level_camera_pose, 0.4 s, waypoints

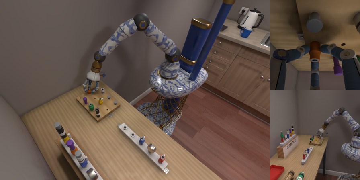R -271 731 702, -33 89 -33, 32 -22 -92, 27, tips 0 -21 147, 19 11 147, -19 11 147. Base. Camera 1587, 5 71 70, 100 -7 0
R432683425467589467532478408027t500500500i500500500m500500500 B500500500

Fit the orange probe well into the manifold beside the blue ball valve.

R432683425467589468532478408008t500511495i486492494m513493494
